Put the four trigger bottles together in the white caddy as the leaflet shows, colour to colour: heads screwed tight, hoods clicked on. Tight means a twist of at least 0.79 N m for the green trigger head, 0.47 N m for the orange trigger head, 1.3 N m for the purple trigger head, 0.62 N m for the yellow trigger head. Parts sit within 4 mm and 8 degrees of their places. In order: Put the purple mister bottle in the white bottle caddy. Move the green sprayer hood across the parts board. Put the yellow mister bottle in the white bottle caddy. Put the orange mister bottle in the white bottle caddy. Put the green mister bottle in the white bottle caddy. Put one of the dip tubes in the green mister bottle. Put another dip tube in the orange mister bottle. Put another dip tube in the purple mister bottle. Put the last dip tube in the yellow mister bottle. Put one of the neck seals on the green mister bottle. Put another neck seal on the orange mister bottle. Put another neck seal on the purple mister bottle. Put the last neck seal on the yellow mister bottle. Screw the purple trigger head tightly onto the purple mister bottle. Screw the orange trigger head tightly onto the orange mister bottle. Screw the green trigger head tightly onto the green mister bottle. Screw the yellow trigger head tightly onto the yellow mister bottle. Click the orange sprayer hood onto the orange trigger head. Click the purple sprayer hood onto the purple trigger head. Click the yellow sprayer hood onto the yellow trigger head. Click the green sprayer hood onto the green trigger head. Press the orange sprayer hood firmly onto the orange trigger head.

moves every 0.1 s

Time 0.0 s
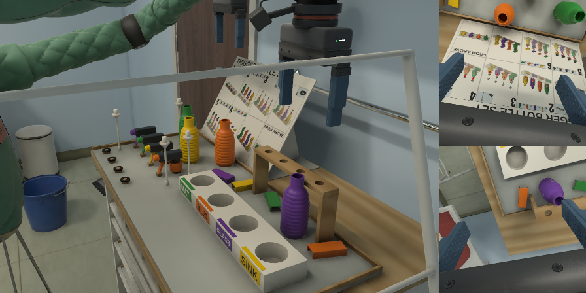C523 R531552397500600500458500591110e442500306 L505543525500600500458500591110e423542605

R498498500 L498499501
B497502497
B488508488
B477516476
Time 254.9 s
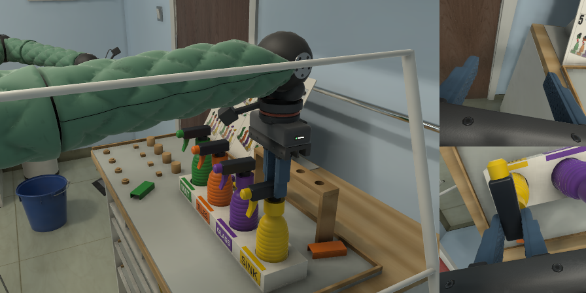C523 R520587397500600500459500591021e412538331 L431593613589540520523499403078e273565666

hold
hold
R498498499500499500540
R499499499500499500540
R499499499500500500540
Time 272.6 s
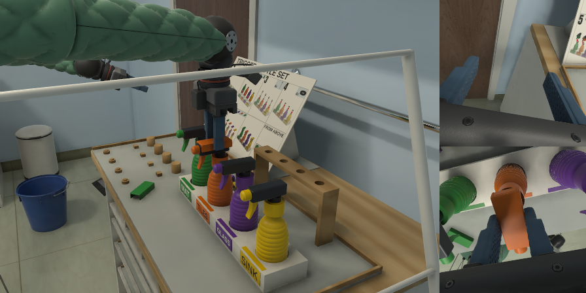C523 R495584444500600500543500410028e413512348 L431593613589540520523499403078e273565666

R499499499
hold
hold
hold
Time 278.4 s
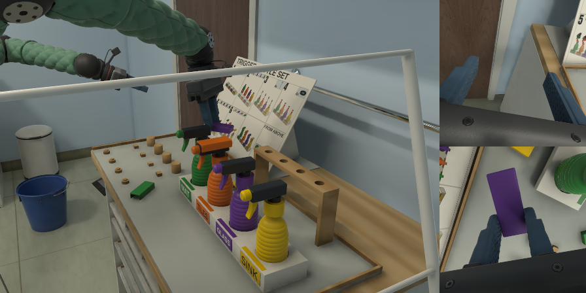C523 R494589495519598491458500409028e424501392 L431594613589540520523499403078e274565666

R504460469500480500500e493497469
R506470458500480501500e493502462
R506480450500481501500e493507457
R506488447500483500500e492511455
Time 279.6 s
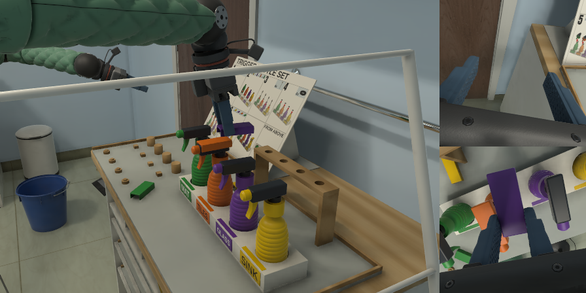C523 R501573433520598506531500405028e405511336 L431593613589540520523500403078e273564666

R502511480500488500500
R500508493499493500500
hold
hold
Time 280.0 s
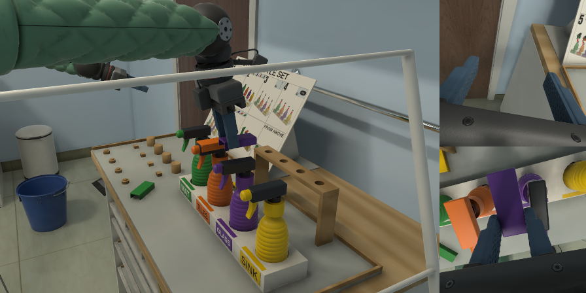C523 R502577428519598508541499409028e404514333 L431594613589540520523499403078e273564666

hold
R499500491501502500500
R499501484501503500500
R500502481501503500500
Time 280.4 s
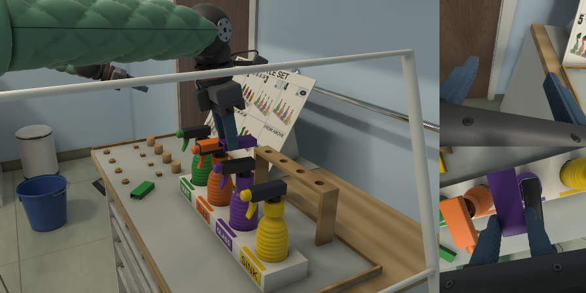C523 R502577425519598508539500408028e402515330 L431593613589540520522499403078e274564666

R500502482500503500500
R500503484500503500500
R499504489500502500500
R499503493
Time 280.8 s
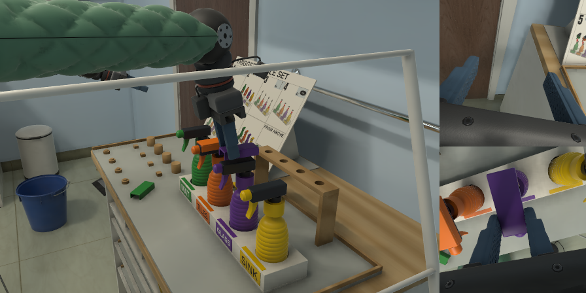C523 R502579420519598507536500407028e401517327 L431593613589540520523499403078e273564666

hold
hold
hold
R499500499
R499502499
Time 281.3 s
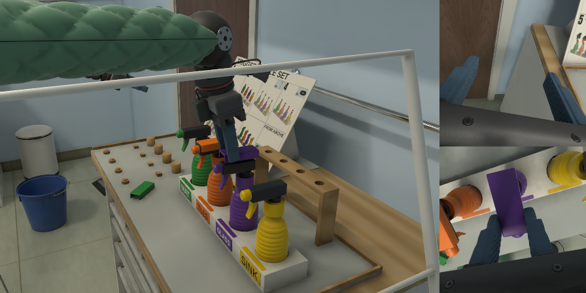C523 R502580419519598507536500407028e400517327 L431593613589540520523499403078e273564666

R499503499
R499504499
R499504499
R499503499
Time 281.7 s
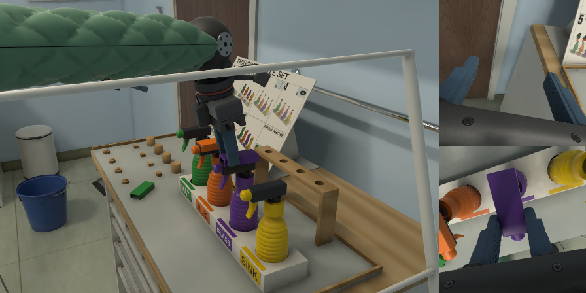C523 R502582419519598507536500407028e401518327 L431593613589540520523499403078e273564666

R499503499
R499504499
R499504499500501500500e504500505
R499504498
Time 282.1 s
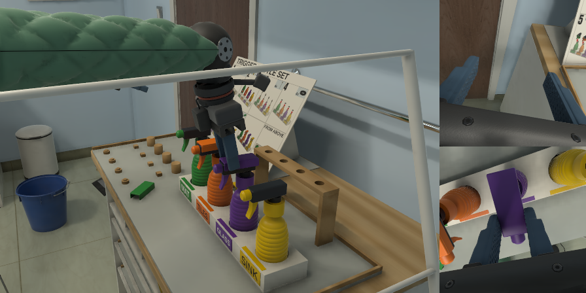C523 R502584419519598507535500406028e401518327 L431593613589540520523500403078e273565666

R499503499
R499505499500500500500
hold
R499499498
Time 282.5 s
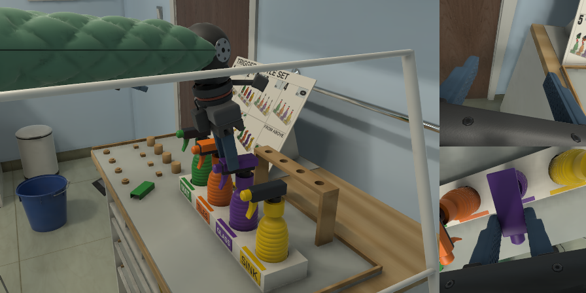C523 R502584419520598507535500406028e401518327 L431593613589540520523499403078e273565666

hold
hold
R499499499
hold
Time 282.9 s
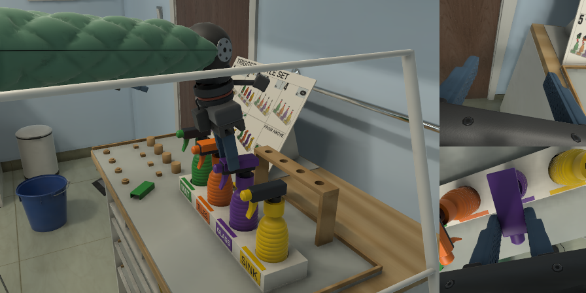C523 R502584419520598507535500406028e401518327 L431593613589540520523499403078e273565666

hold
R499499499500500500518
hold
hold
hold
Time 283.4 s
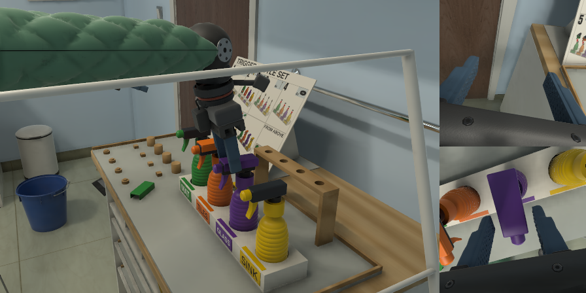C523 R502584419519598507535500406046e401518327 L431593613589540520523499403078e273565666

hold
hold
R498496498
R497489498
R496486498
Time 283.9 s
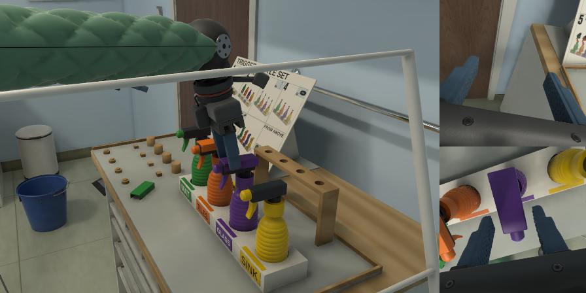C523 R502581419519598507535500406046e401518327 L431593613589540520523500403078e273565666

R497490498
hold
hold
hold
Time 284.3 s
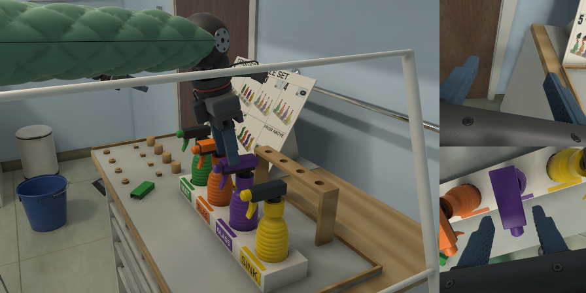C523 R501580419519598507535500406046e400517326 L431593613589540520523499403078e273565666

hold
R501488506500510500460
R505479514500520500460
R511483531500526500460e521480540
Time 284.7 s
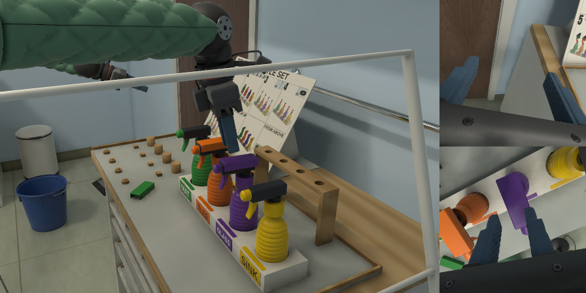C523 R503575423520598503517500401019e402514330 L431593613589540521523500403078e273565666

R515497544500526500471e528483551
R518506551500524500500e532488558
R518510551500522500500
R517512550500522499500
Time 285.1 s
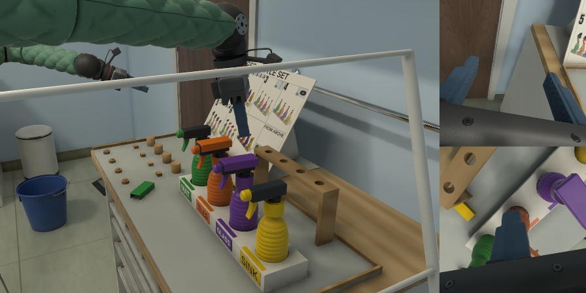C523 R511578444519598496482500402000e413508351 L432594614589540520523499403078e274565666

R516512549500523499500
R516512550500524499500
R516513550500524499500e525505568
R516517549500525499500e523509570
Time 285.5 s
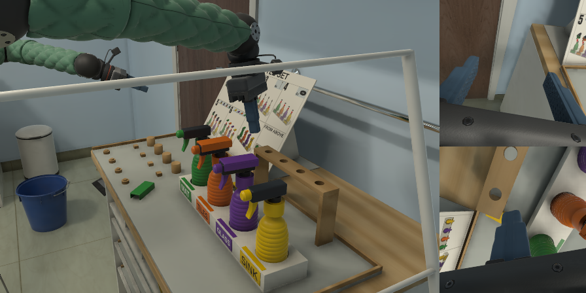C523 R519584466518598489449500414000e423508376 L431593613589540520523500403078e273564666

R515521546500527499500
R513530539500528500500
R510538532501529500500
R506547522501529499500
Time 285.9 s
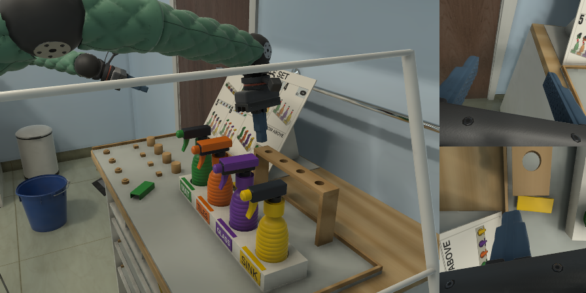C523 R525599482511598483418499442000e431515399 L431594613589540520523499403078e274565666

R503549512500526499500
R501542504500520499500
R499532500500513499500
R499515498
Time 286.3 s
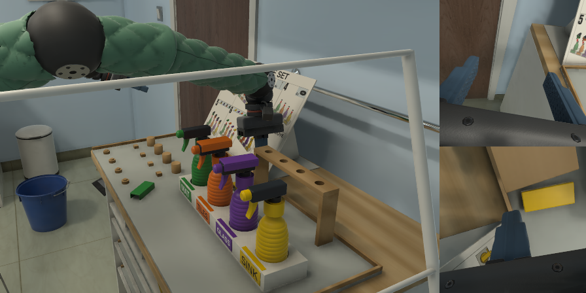C523 R526616484507598480406500465000e435524407 L431593613589540520523500403078e273565666

R498505498500501500500
hold
hold
R501506498
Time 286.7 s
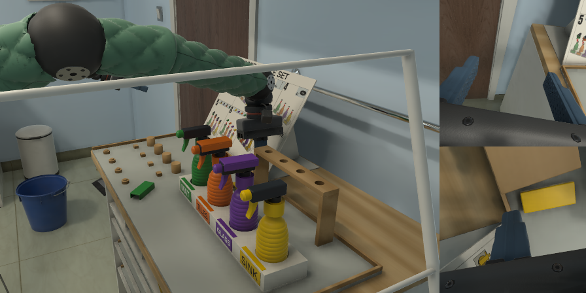C523 R526616484507598480406500465000e435525408 L431593613589540520523499403078e273565666

R502513497
R501515496
R500513496
R497510495e505519500
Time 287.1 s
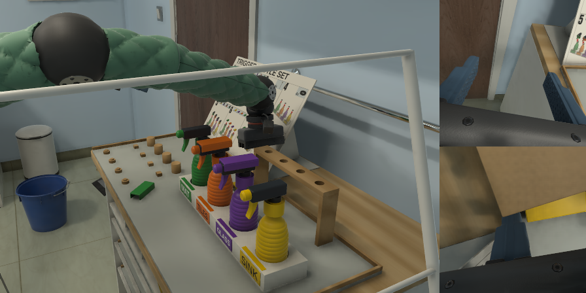C523 R526623483507598480406500465000e436528408 L431594613589540520523500403078e273565666

R494508495e505520496
R491504494
R488500494
R485499493
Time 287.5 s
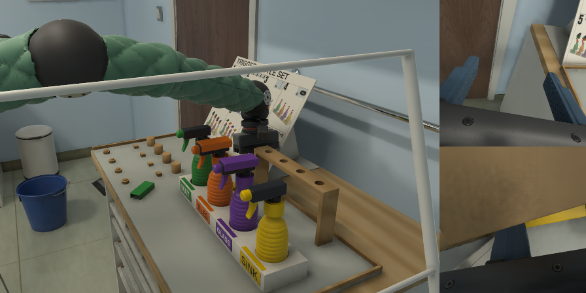C523 R522625481507598480406500465000e437530403 L431593613589540520523499403078e273564666

R486498494
R495497497
R502495501
R503488503
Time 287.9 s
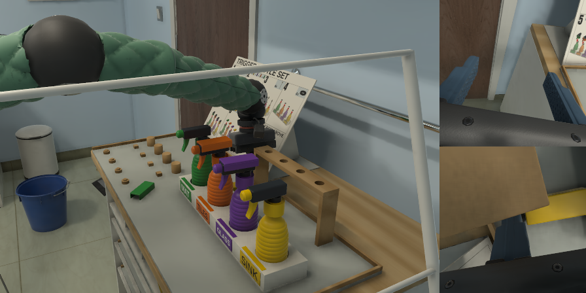C523 R521624481507598480406500465000e436529401 L431593613589540520523499403078e273564666

R500480504
R498476503
R497478502
R498486501
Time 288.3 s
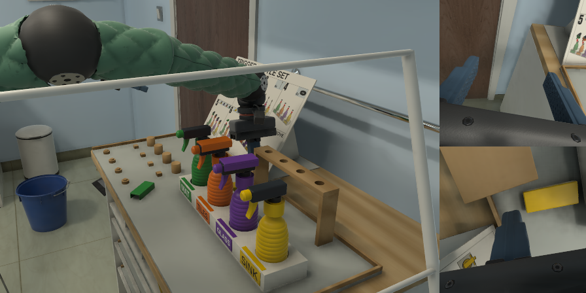C523 R521615482507598480406500465000e435525401 L431593613589540520523499403078e273564666

R499494500
R499499499
hold
R499497499501498500540
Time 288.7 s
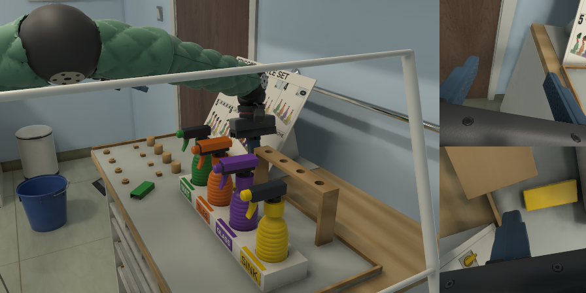C523 R521615483507598481407500464000e435525402 L431594613589540520523499403078e274564666

R498492499502489501540
R497488498503477501540
R494489496504467502527
R490491493504460503500
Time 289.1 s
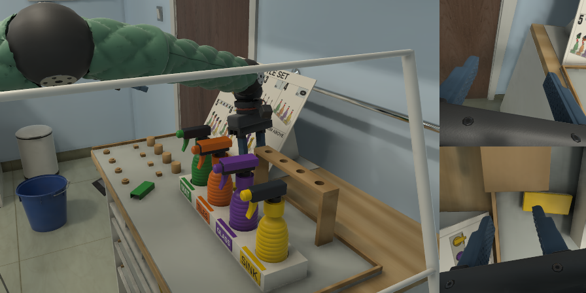C523 R519611482511599488426500433046e434524395 L431593613589540520523499403078e273564666

R485494490504458504500e499509473
R482496488503458505500e499511474
R481499487502457506500e499514475
R481502488502457506500e501517480
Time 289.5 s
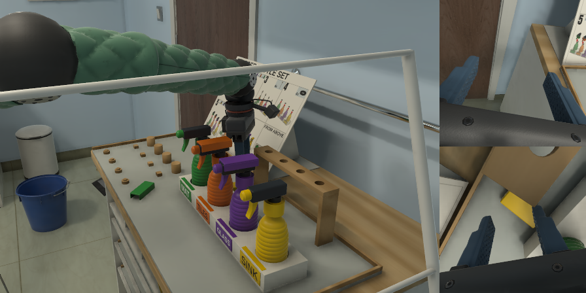C523 R512611477507600498479500402046e432527381 L431593613589540520523499403078e273565666

R484504490501457506500e502518487
R489507493500460506500e504519496
R494512496500470504500
R497514498500481503500
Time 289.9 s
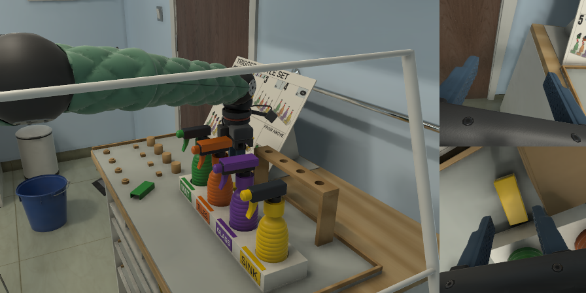C523 R508615475501600501529500404046e433532375 L431593613589540520523499403078e273564666

R498509499500491501500
R498502499500497500500
hold
hold
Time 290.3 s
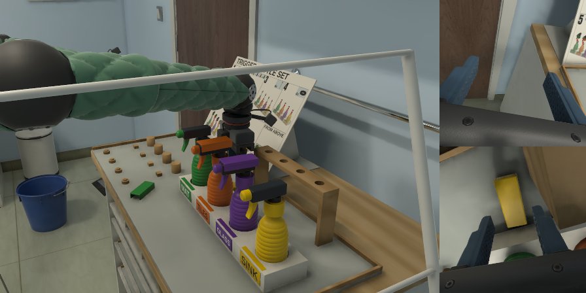C523 R508617475500600501534500406046e433534375 L431593613589540520523499403078e273564666

R498507498
R497516498
R497520498499500500500
R498517498
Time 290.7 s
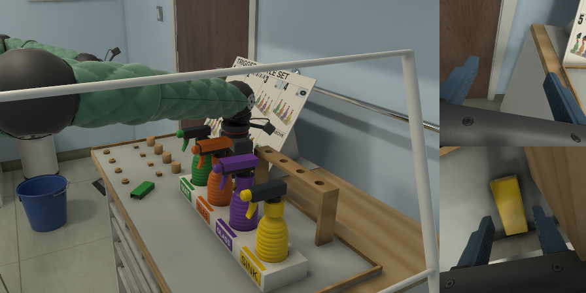C523 R507623475500600500534500406046e434537375 L431593613589540520523500403078e273565666

R498510499500500500500
hold
hold
hold
R499499499500500500460
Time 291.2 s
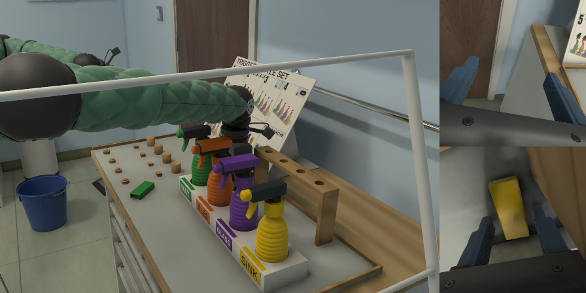C523 R507625475500600500534500406046e434538375 L431593613589540520523499403078e273564666

R499499499500500500460
R499499499500500500460
R499498499500500500460
hold
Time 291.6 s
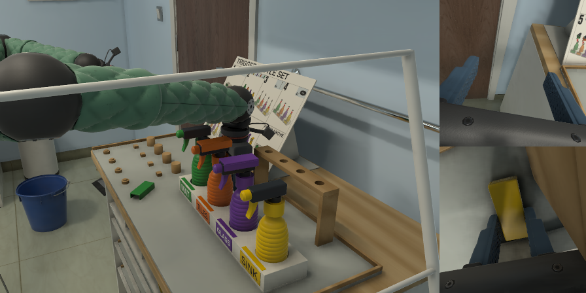C523 R507625475500600500534500406028e434538375 L431593613589540520523499403078e273564666

hold
R500497499
R500487498
R499474499
R498464499
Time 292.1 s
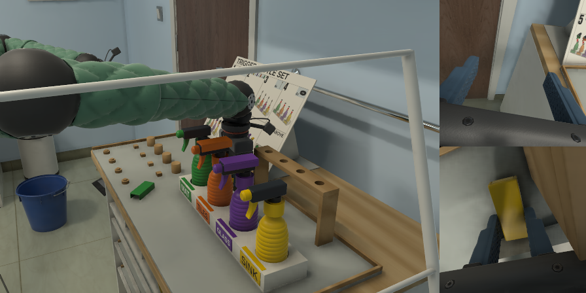C523 R507620475500600500534500406028e433536375 L431594613589540520523500403078e273564666

R498460499
R499453499e496480506
R500446498500499500500
R499441498500498500500
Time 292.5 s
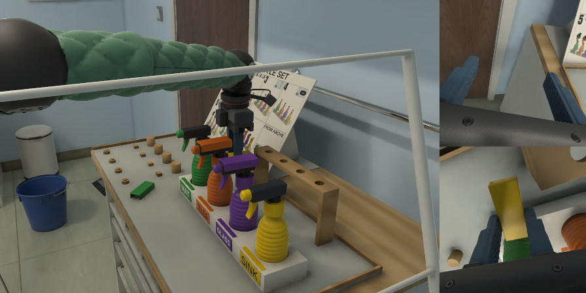C523 R507601475500600500534500406028e431527374 L431593613589540520523499403078e273564666

R499443496
R500442489500499500500
R501447479500499500500
R503458466500498500500e491487488
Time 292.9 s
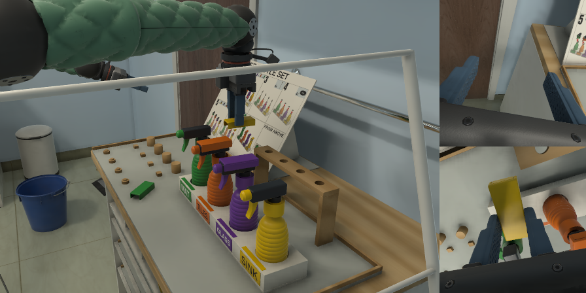C523 R507578471500600500536500407028e427518372 L431594613589540520523499403078e273564666

R504469455
R505483447500498500500
R506492442
R506499441
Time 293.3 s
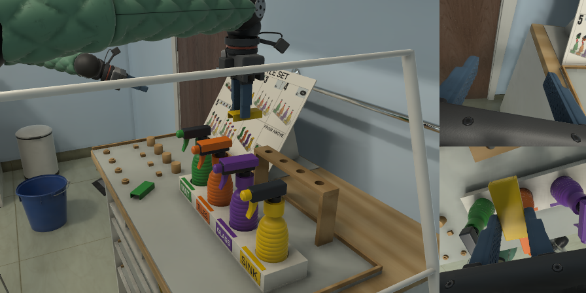C523 R509570450500600500539500408028e421516358 L431593613589540520523500403078e273565666

R506500441500499500500e490507472
R505500443e490506475
R505500444499499500500e490508476
R505503442499499500500e490511476
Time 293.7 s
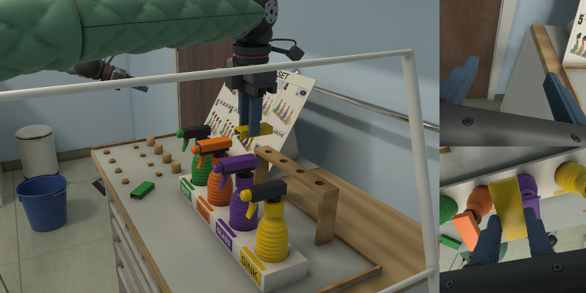C523 R512570426500600500540500408028e414518344 L431593613589540520523499403078e273565666

R505506445e491512478
R504510459500499500500e495512485
R503514473e499511492
R501510488500499500500
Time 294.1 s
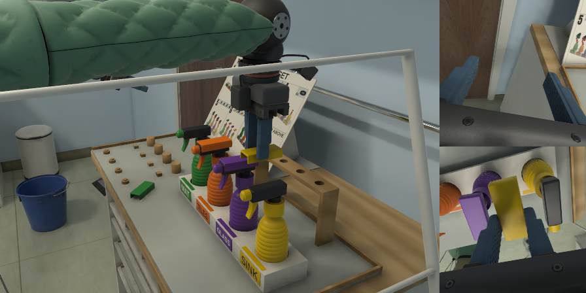C523 R514575408500600500541500409028e410522335 L431593613589540520523500403078e273565666

hold
hold
hold
R500500489
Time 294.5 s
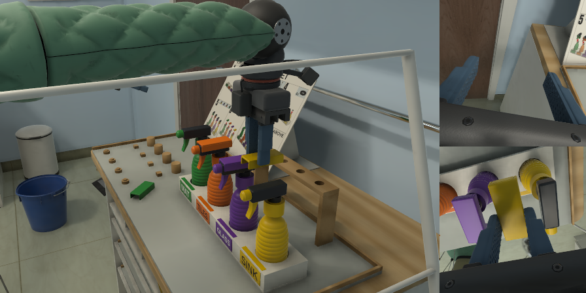C523 R514576407500600500542500409028e409523334 L431594613589540520523499403078e273565666

R501501480
R502502475500500500500
R502502476
R502503479
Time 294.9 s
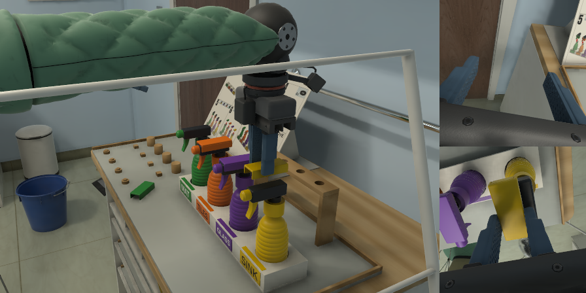C523 R515577399500600500542500409028e407525331 L431593613589540520523500403078e273565666

R501505484
R500503491
R499501496
R499499499
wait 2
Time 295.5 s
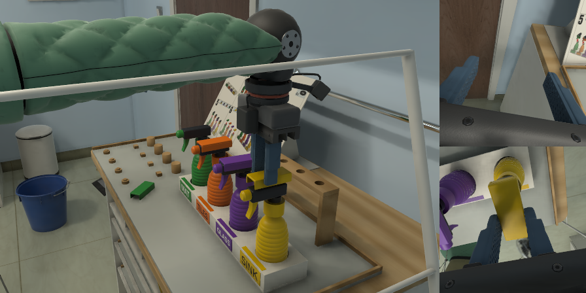C523 R515579395500600499542499409028e406526329 L431593613589540520523499403078e273565666

R499501499
R499503499
R499504499
R499504499
